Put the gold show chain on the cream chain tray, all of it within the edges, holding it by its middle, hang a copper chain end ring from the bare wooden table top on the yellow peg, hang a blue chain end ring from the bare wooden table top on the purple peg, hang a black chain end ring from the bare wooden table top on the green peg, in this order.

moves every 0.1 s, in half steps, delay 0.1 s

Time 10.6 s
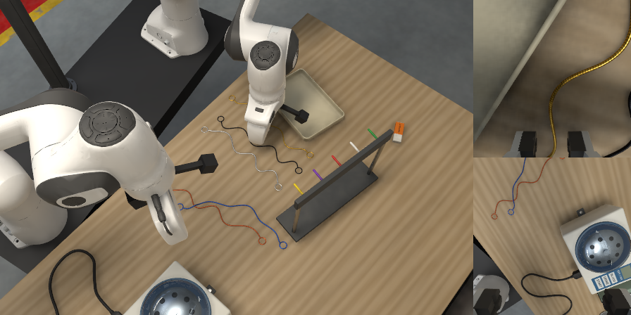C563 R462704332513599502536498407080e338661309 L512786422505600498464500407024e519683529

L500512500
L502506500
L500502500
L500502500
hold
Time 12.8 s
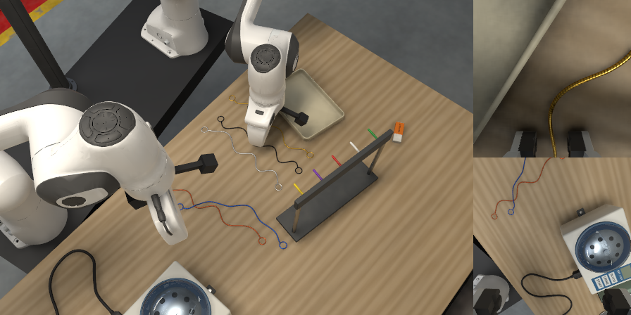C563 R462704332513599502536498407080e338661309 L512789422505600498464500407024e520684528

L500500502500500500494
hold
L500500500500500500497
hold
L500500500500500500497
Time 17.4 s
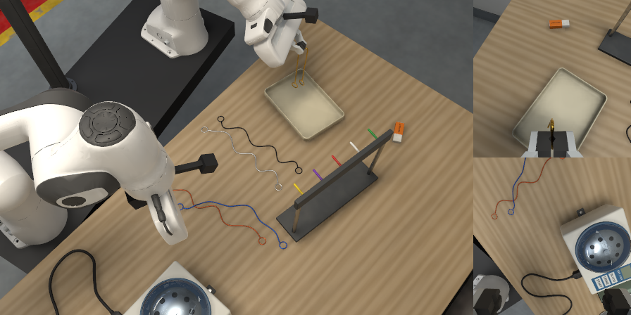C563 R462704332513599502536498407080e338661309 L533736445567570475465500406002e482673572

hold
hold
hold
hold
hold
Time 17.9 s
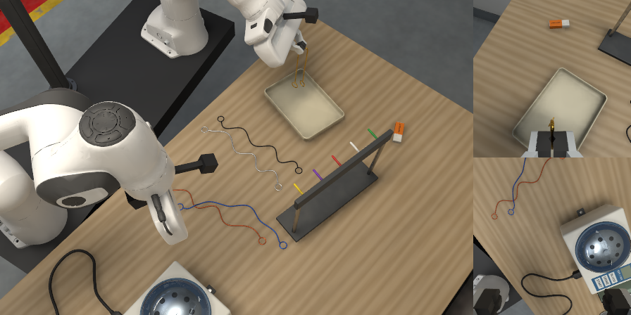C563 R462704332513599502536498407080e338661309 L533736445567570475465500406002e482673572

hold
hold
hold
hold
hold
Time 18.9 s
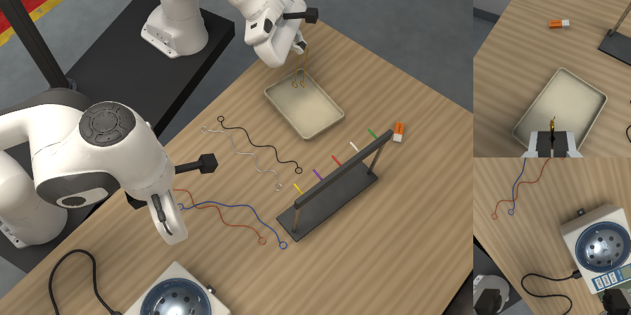C563 R462704332513599502536498407080e338661309 L533736445567570475465500406002e482673572

L502536498e515500489
L504550496e524498482
L507560491e533494471
L511564485e541492460
L514564477e550496451
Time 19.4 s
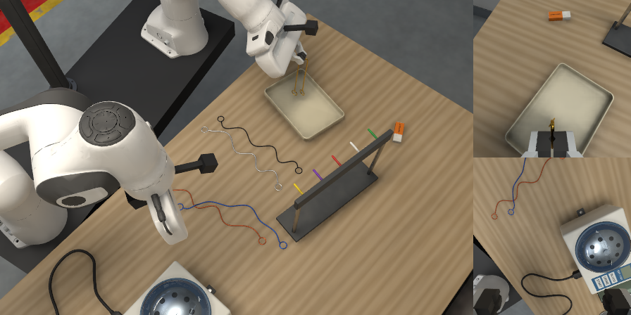C563 R462704332513599502536498407080e338661309 L534747444567570475465500406002e488672567

L516566472e555502447
L518566472500500500500e555508445
L518566472e556518449
L517566470e556526451
L518566472e552532455
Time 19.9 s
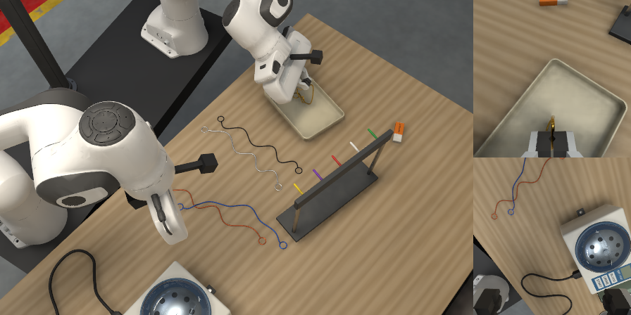C563 R462704332513599502536498407080e338661309 L538764437567570475465500406002e503673552

L516562474e546536460
L514558477e541538466
L510548481
L507538489
L502524496
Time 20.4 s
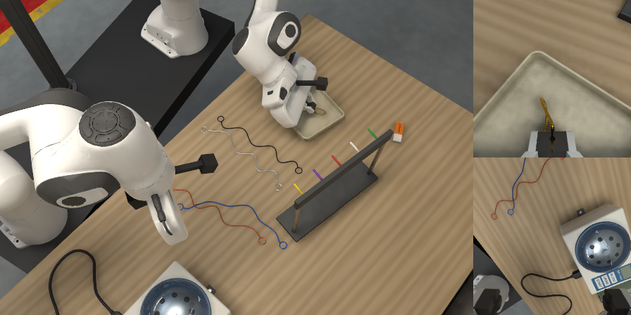C563 R462704332513599502536498407080e338661309 L543782430567570475465500406002e515683541

L500512498500500500526
hold
hold
hold
hold
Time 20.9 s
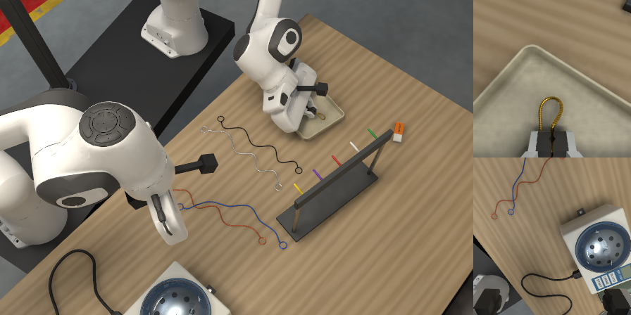C563 R462704332513599502536498407080e338661309 L543786429567570475465500406006e517685540

hold
hold
hold
R506510501500504498500 L500494500
R513522505499508494460 L500486500500502500500
R523544508499516488460 L498470500500506500500
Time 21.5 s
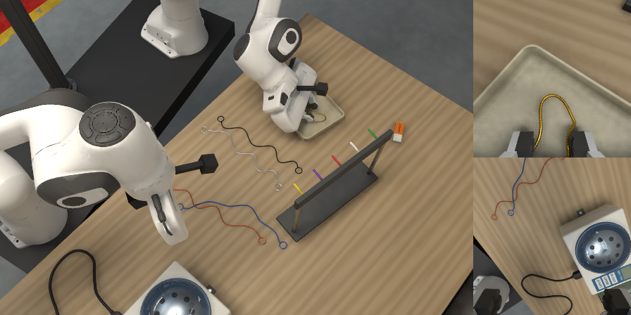C563 R462705332513599502535498406080e338661309 L543785429567570475465500406028e517684540

R535562509498526480460 L498456498498512498505
R543578512496532476500 L493442495498522498500e471474533
R549584512496532474470 L489432491498532496500e465474539
R549588514497534472500 L483426486496540496500e463474538
R551592513497536470500 L478428480496544496500e465478531
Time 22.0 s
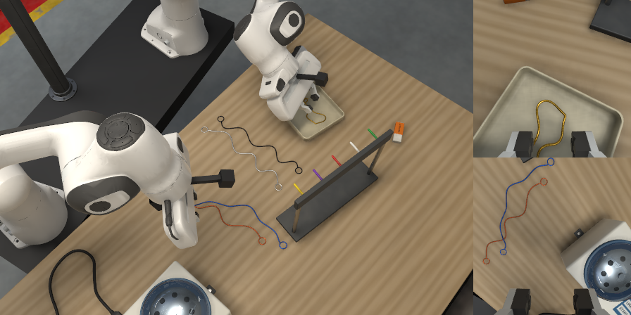C563 R473722335529596494510491401033e342656314 L542772428563568463450500414033e510678547

R549592514495534470500 L476436482495542494500e472482523
R545588512495532472500e609448616 L476446482496536496500e479486516
R535572509498526476500e606466623 L483464488498524498500
R527556508498520482500 L493482493498512498500
R525546506499518484500 L495490494498508498500
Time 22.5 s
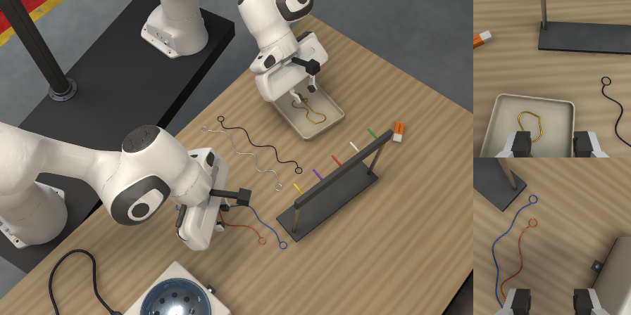C563 R485746338547586479476490403033e367643341 L535756423549565442423500436033e502672552

R529546507497518484500e604528691 L496492496498506500500
R533558505496522482500
R536570503496526478500
R541580504496528478500e597624664
R543586504494528478500e581638633
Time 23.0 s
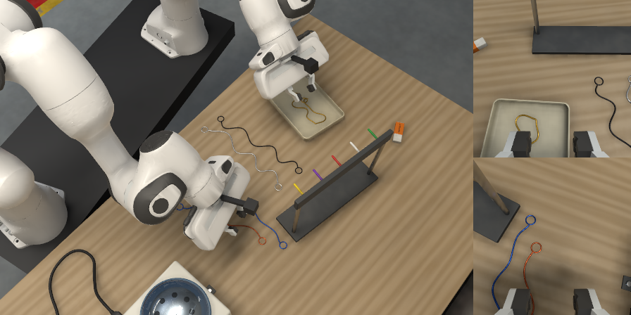C563 R493761340554578467455494411033e394654388 L535754422547564439421500439033e502672552

R538588498494524480500e564634601
R532582501497516484500e549620570
R522564498497510490500
R514542497
R508520499
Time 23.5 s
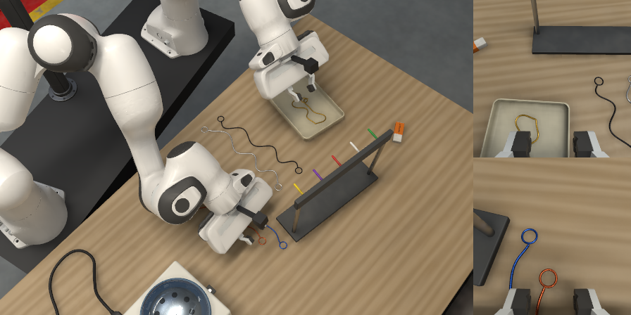C563 R503782340557569454437500422033e410685410 L535754423547564439421500439033e502672552

L500500500
R500502500
hold
hold
R504502498
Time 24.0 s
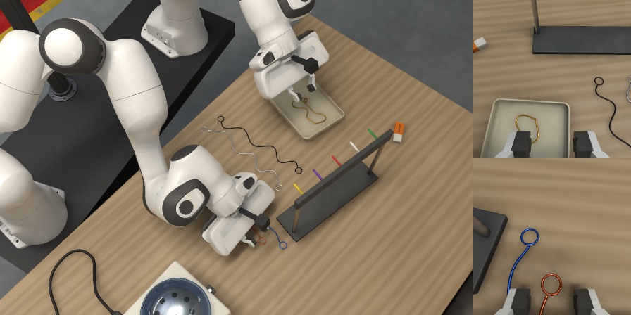C563 R504785340557568454437500422033e412688411 L535754423547564439421500439033e502672552

R507506493
R511508491
R511510493
R508510495
R504508498
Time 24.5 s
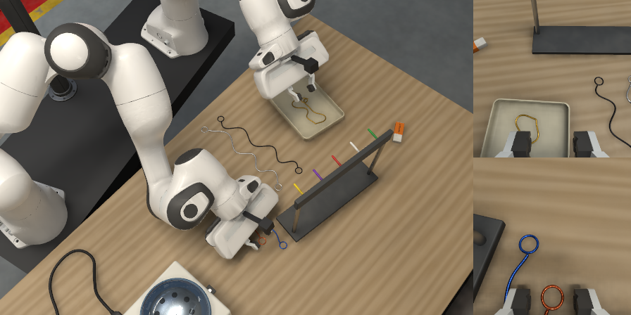C563 R506787338557568454437499422033e414690409 L535754423547564439421500439033e502672552

hold
R500502502
hold
R500502500
R500502500
R500502500
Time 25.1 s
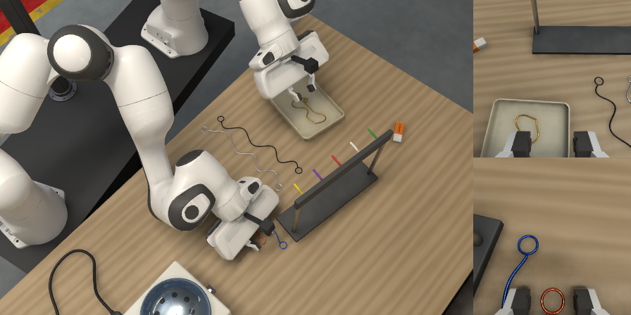C563 R506788338557568454437500422033e414691409 L535754423547564439421500439033e502672552

R500502500
hold
R500504500
hold
R500504500500500500500
hold
hold
R500502500
R500502500500500500494
R500500500
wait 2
R500500500500500500494
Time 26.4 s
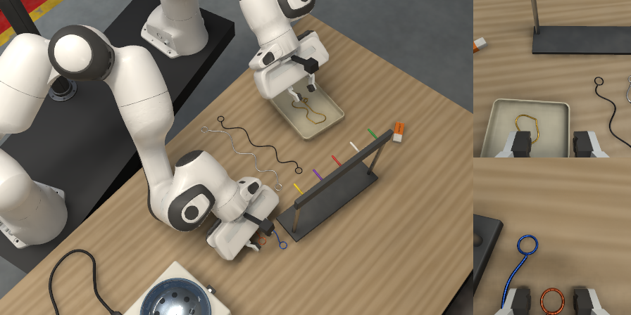C563 R506788338557568454437500422028e415692410 L535754423547564439421500439033e502672552

hold
R500500500500500500494
hold
R500500500500500500494
hold
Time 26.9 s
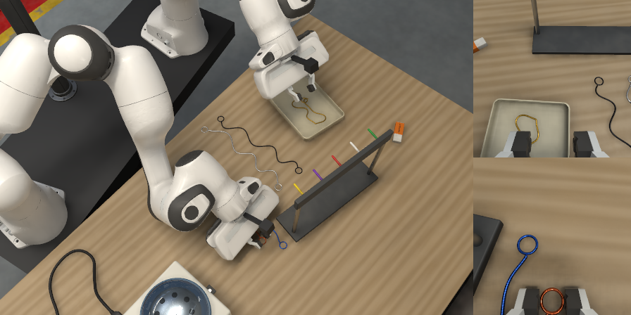C563 R506788338557568454437500422019e415692410 L535754423547564439421500439033e502672552

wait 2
R500494500
R500484500
R500470502
R498458504498498500500
R497448510494494503500
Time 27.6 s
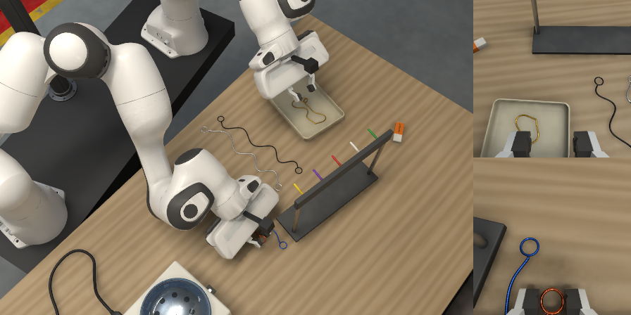C563 R506784339558568454438500422019e413688409 L535754423546564439421500439033e502672552

R497444516486486505500
R498444522477476508500
R495446529471468511500
R495448535467464511500
R496450539465462511500
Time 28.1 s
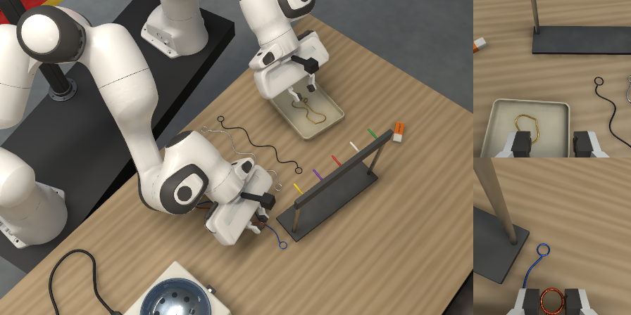C563 R505769344562564454454483413019e404681414 L535754423546564439421500439033e502672552

R496454543465462509500
R496458543465462509500
R498458544465462511500
R498458546465460511500
R498460546465460511500e468506521
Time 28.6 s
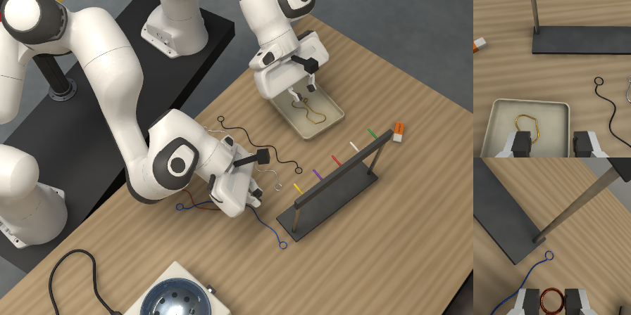C563 R504756355572556459491449414019e393686425 L535754423546564439421500439033e502672552

R500460548465460511500e469486509
R504460546465462511500e472476501
R508460543467464511500e479472494
R517462533467462511500e492464483
R528464522465460511500e509456467
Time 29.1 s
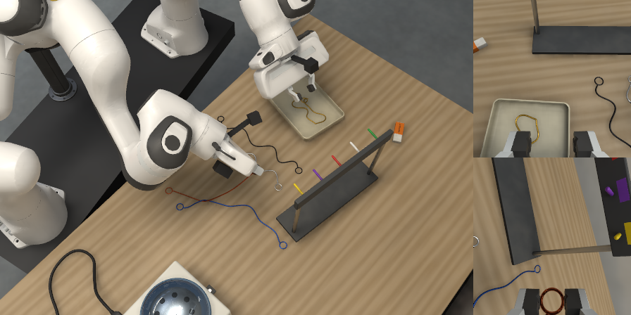C563 R504745368580552470527424440019e386683427 L535754423546564439421500439033e502672552

R536470501465460511500e528450451
R541476484467460511500e540444432
R541486468471464509500e546442415
R539494462475470508500e544450414
R531498465482478506500e536470432
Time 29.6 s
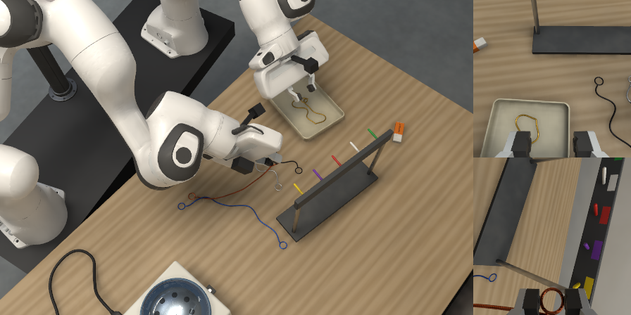C563 R514738367583553483551416484019e393669411 L535754423547564439421500439033e502672552

R522500472490488503500e528484451
R514502481e518492472
R507502487500498500500
R503502494
hold
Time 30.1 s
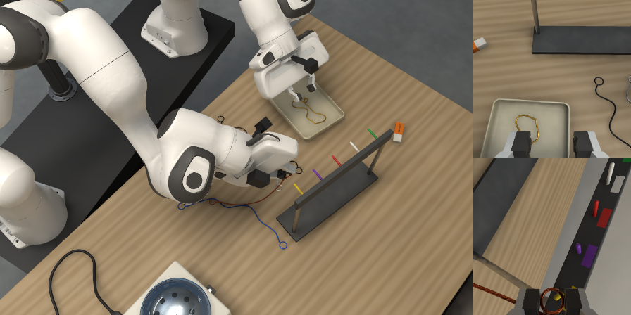C563 R520738361583554487555416497019e400664399 L535754423547564439421500439033e502672552

hold
hold
hold
hold
hold
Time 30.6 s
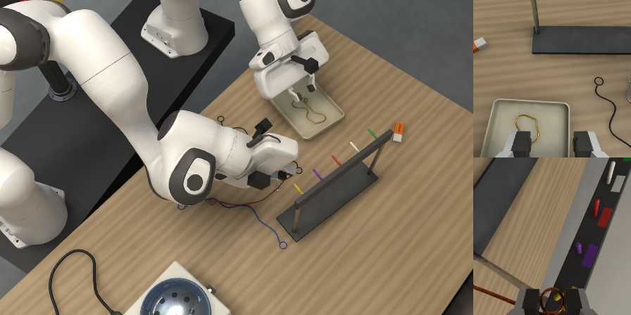C563 R520738360583554488555416498019e400664399 L535754423547564439421500439033e502672552

hold
hold
hold
R502500498
R504500496
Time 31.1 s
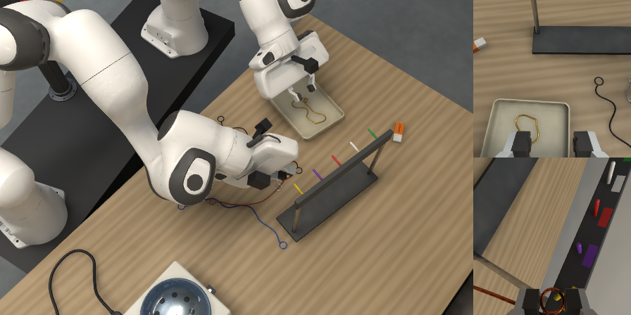C563 R520738360583554488555416498019e400664399 L535754423547564439421500439033e502672552

R509502489
R513504485e513500485
R514504481e514498479
R514504481e514500481
R512504481e514500481
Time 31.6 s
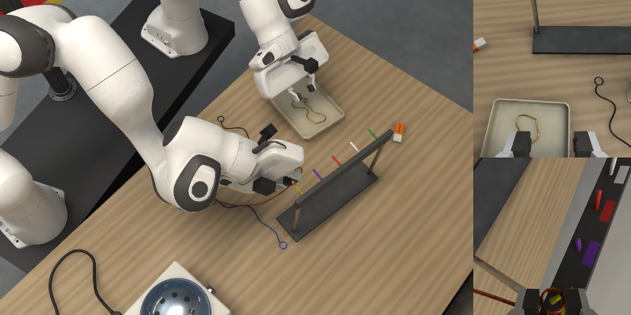C563 R523739357583554487555416498019e403665396 L535754423547564439421500439033e502672552

R510504483e513502485
R509504489e509502489
R505504493500500500514
hold
hold
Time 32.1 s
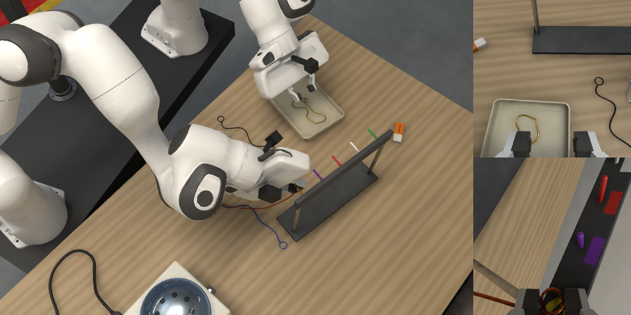C563 R525740353583554488555416498019e406665392 L535754423547564439421500439033e502672552

hold
hold
hold
hold
hold
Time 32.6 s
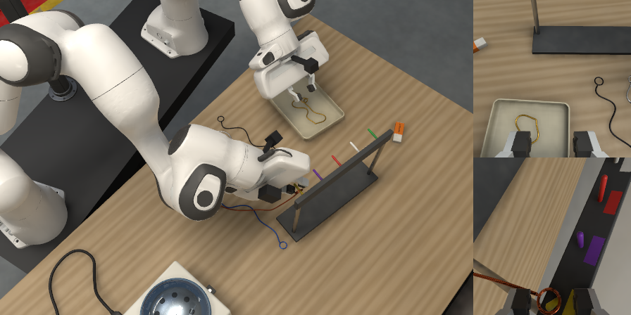C563 R525740353583554488555416498033e406665392 L535754423547564439421500439033e502672552

hold
hold
hold
hold
hold
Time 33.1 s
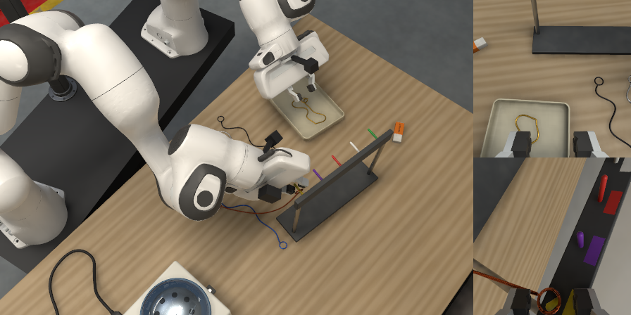C563 R525740353583554487555416498033e406665393 L535754423547564439421500439033e502672552

hold
hold
hold
hold
hold
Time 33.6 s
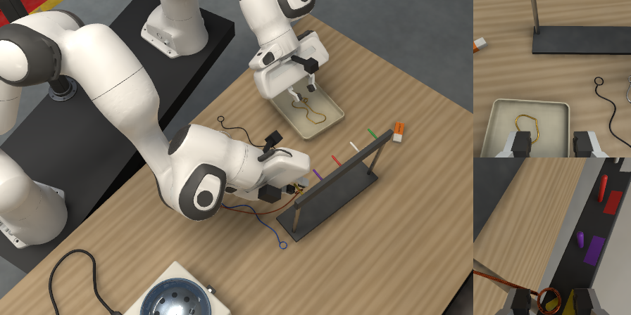C563 R525740353583554488555416498033e406665393 L535754423547564439421500439033e502672552

R496498504
R491498513500502500500
R478496526504506500500
R465498537510512497500e465502551
R453502538519524492500e455516574
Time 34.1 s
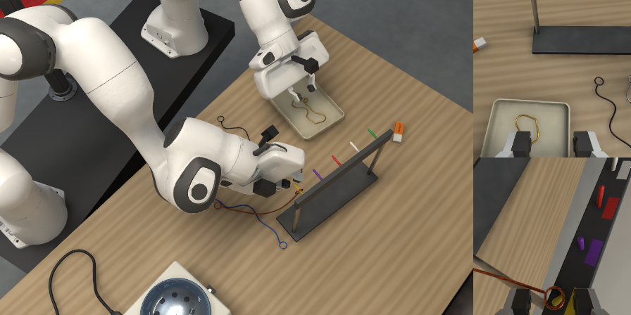C563 R522739357583554486554416494033e403664395 L535754423546564439421500439033e502672552

R444508541527534491500e443516578
R437514532533540489500e438512568
R434522524535542489500
R431528516535542489500
R431532512533542489500
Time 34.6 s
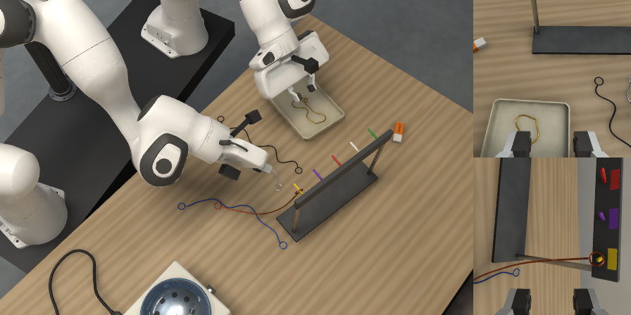C563 R505743366581553475537420453033e388667412 L535754423546564439421500439033e502672552

R432534508533542489500
R432536506533542489500
R430540502535544489500
R430542502535544489500
R432544500535544489500
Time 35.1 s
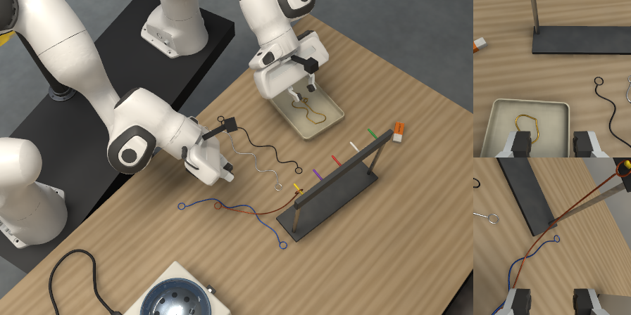C563 R486753368574555462503440420033e373670422 L535754423546564439421500439033e502672552

R434544500535542489500
R438544498535542491500
R437548496535542491500
R437550496533542491500
R439550496533540491500
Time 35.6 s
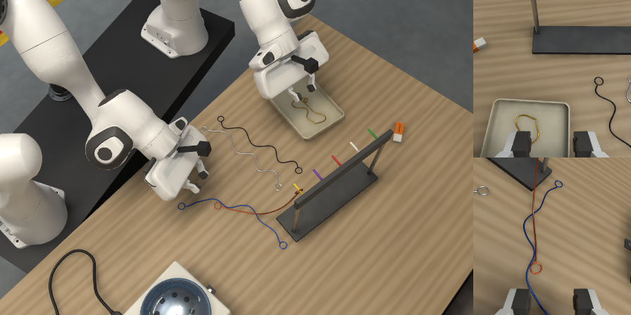C563 R468765367563563454463473411033e363671425 L535754423546564439421500439033e502672552

R443554493531538491500
R449558491529534491500e527494491
R459556492522524494500e544498494
R469552491512514499500e546508500
R481540494504506502500e538514502
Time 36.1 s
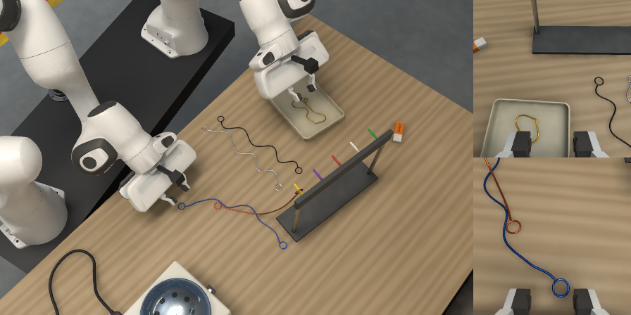C563 R454780365555570454436500423033e366670424 L535754423547564439421500439033e502672552

R493526495
R498512498
R500504500
hold
hold
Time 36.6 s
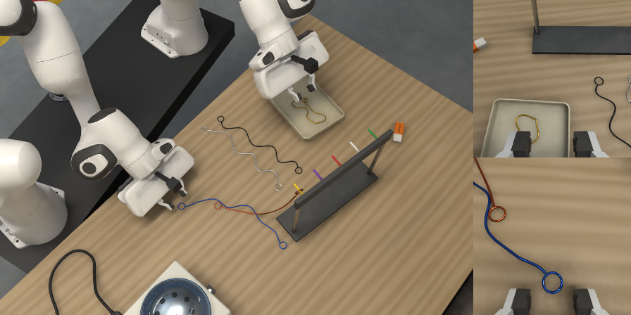C563 R452785364554571454435500424033e372673425 L535754423547564439421500439033e502672552

R506502495
R511506489
R513512489
R509514491
R506510495
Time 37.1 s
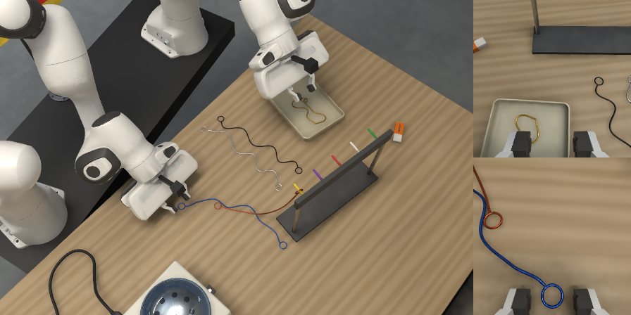C563 R454787362553571454435500424033e376674424 L535754423547564439421500439033e502672552

hold
R498502502
R500504500
hold
hold
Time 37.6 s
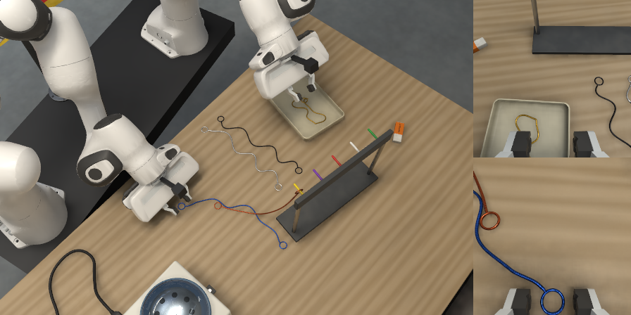C563 R455788362554571454435500424033e379675424 L535754423547564439421500439033e502672552

hold
hold
R500500500500500500494
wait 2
R500500500500500500494
hold
R500500500500500500494
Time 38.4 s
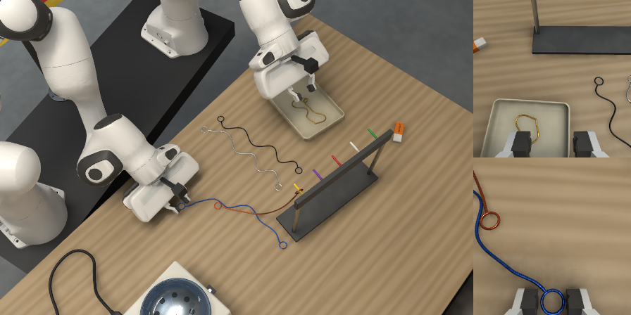C563 R455788362554571454435500424022e379675424 L535754423547564439421500439033e502672552

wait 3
R500500500500500500494
hold
hold
R500494500
R500484500
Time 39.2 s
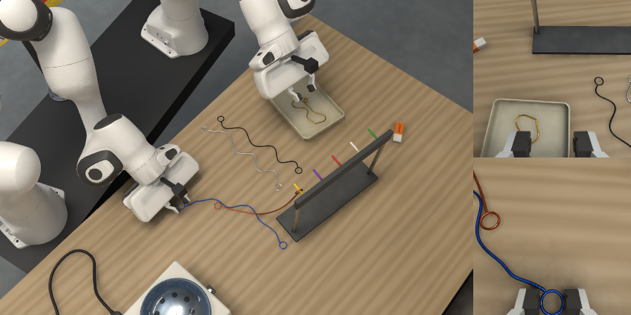C563 R455788362554571454435500424019e379675424 L535754423547564439421500439033e502672552

R504468502
R512452503498500500500
R525444508492494501500
R537440511486484503500
R547440512478474506500
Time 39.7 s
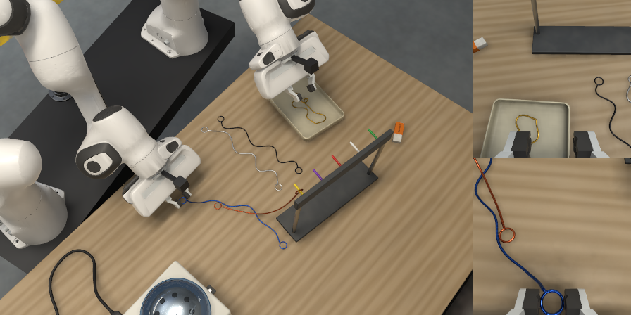C563 R458778363554570454437497423019e371669422 L535754423546564439421500439033e502672552

R555446513470466507500
R560450515465462507500
R564454514465460509500
R564456514465458511500
R566458514465458511500
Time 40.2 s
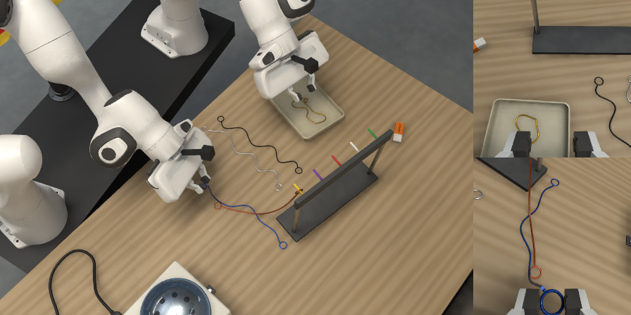C563 R473763366563562454466469411019e365671425 L535754423547564439421500439033e502672552

R566460514467460509500
R568462514467460509500
R567464512467460509500
R565466512467460511500
R567468512467458511500
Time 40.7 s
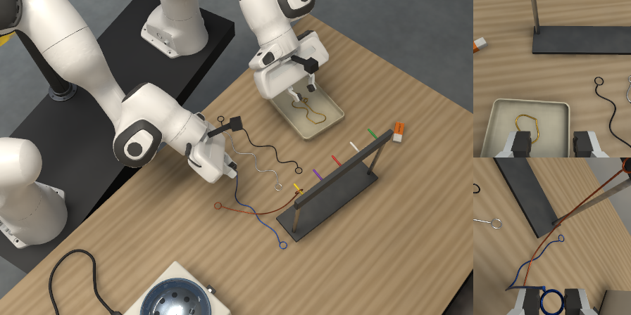C563 R492752370574555461505437422019e374672424 L535754423547564439421500439033e502672552

R569466512469458511500
R571468509469458511500e553482461
R571468508467458511500e552482457
R573470505467458509500
R571472504467460509500
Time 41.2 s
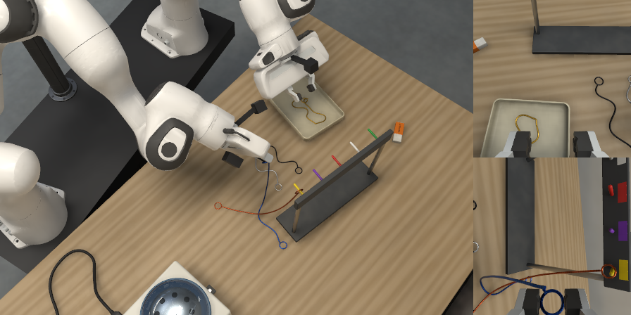C563 R511743373581553474538419456019e387670416 L535754423547564439421500439033e502672552

R566478496471462511500e556492449
R561482488475466510500e555496447
R548488477483476508500
R532496477490486503500
R518500482498492500500
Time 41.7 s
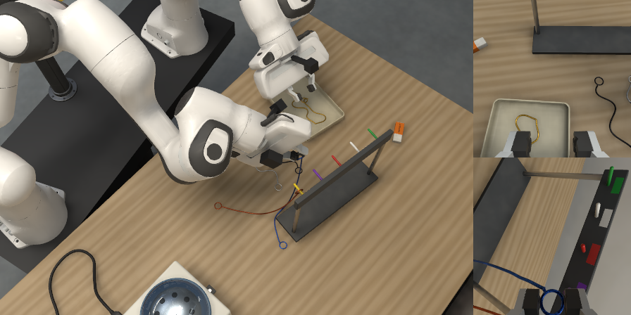C563 R528738372583554485554416495019e401669404 L535754423547564439421500439033e502672552

R511502491
hold
hold
R500500500
hold
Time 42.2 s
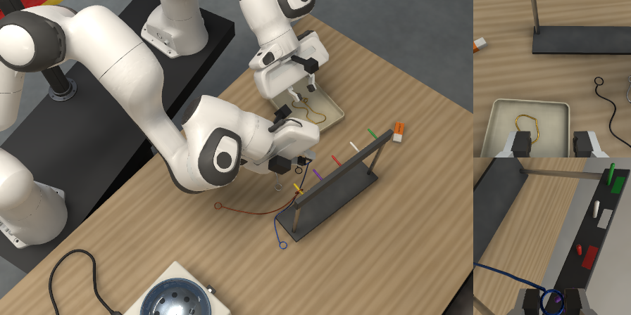C563 R531738369583554488554416498019e405669401 L535754423547564439421500439033e502672552

hold
hold
hold
hold
hold
